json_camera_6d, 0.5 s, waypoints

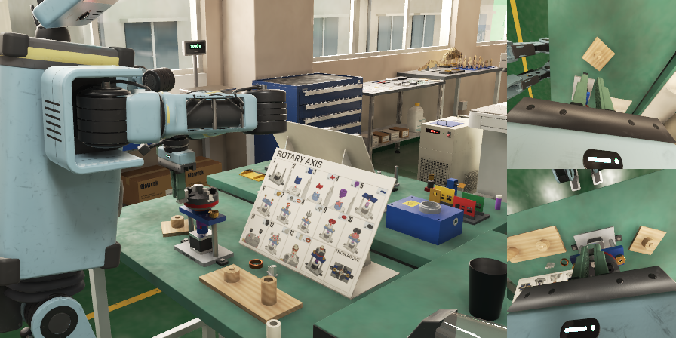R -197 65 1387, 1 96 28, -64 -21 74, 10. L -267 -53 1561, 2 96 29, 77 -19 60, 15. Base. Camera 643, -2 -96 -28
{"right": {"position": [-0.197, 0.065, 1.387], "rotation": [-0.771, 0.188, -0.609, -0.637, -0.206, 0.743], "gripper": 0.010}, "left": {"position": [-0.267, -0.053, 1.561], "rotation": [-0.633, -0.211, 0.745, 0.774, -0.193, 0.603], "gripper": 0.015}, "base": [0.000, 0.000, 0.000]}

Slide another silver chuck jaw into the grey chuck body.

{"right": {"position": [-0.188, 0.063, 1.395], "rotation": [-0.770, 0.189, -0.609, -0.638, -0.206, 0.742], "gripper": 0.000}, "left": {"position": [-0.267, -0.053, 1.561], "rotation": [-0.633, -0.211, 0.745, 0.774, -0.193, 0.603], "gripper": 0.015}, "base": [0.000, 0.000, 0.000]}
